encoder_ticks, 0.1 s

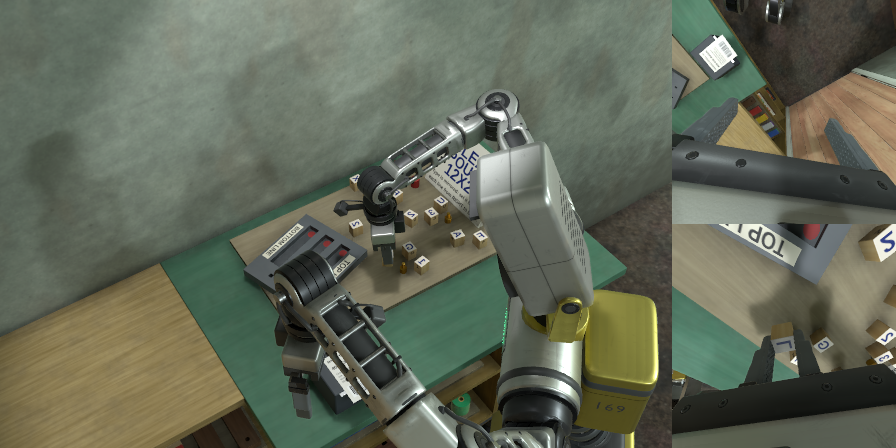R joints 110 67 -118 115 -84 84 32, 367 -309 86, -11 -2 -99, 22 -98 0, 25. L joints -21 144 55 82 139 -110 37, 372 233 449, 0 0 -100, 0 100 0, 110. Torso joints 381. Base. Camera 160 836 1453, 18 -65 -74, -97 -23 -4
3295,2816,711,3353,1096,3002,2414,25,1804,3688,2672,2976,3632,796,2472,110,381,0,0,2048

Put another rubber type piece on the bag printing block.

3252,2667,739,3197,1105,2999,2159,0,1804,3687,2672,2977,3633,797,2472,110,381,0,0,2048
